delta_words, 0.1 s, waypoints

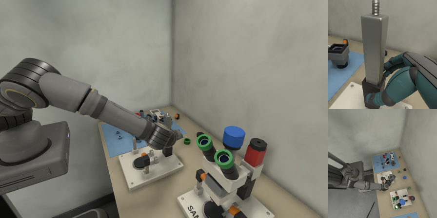R 16 397 527, -30 76 57, 89 1 45, 47, tips 13 10 104, 18 69 106, 3 69 105. Base. Camera 1284, 0 44 90, 100 1 0

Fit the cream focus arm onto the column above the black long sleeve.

R right 8 up 65 near 16 tipnear 3 cw 6 tipleft 1 open 10t500495500i500505500m500505500 B500501500
